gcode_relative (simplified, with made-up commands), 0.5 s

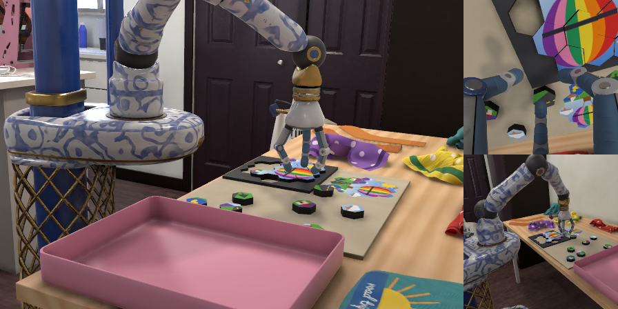R 510 -141 66, 1 1 -100, 89 45 1, 50, tips 0 -34 146, 29 17 146, -28 17 146. Base. Camera 565 -1330 382, -18 95 -24, 98 19 3

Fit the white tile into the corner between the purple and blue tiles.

G91 G1 X86.4 Y-110.4 Z-9.5 A-0.5 B0.2 C32.1 S50.4
